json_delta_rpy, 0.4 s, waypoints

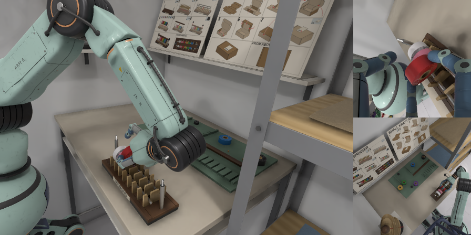R 248 -223 117, 1 89 -46, 0 -46 -89, 60, tips 0 -37 147, 34 18 147, -34 18 147. Base. Camera -11 -727 450, 60 71 -37, 78 -62 8

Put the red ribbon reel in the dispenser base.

{"arm": {"position": {"x": 0.4, "y": -4.8, "z": -7.3}, "rotation": {"roll": 4.1, "pitch": 0.5, "yaw": 0.0}, "grip": 0.32, "thumb": {"thumb_x": 0.0, "thumb_y": -0.8, "thumb_z": 0.3}, "index": {"index_x": -9.0, "index_y": -0.9, "index_z": -2.0}, "middle": {"middle_x": 9.6, "middle_y": -0.9, "middle_z": -1.4}}, "base": {"forward": 0.0, "left": -0.1, "turn_left": 0.0}}
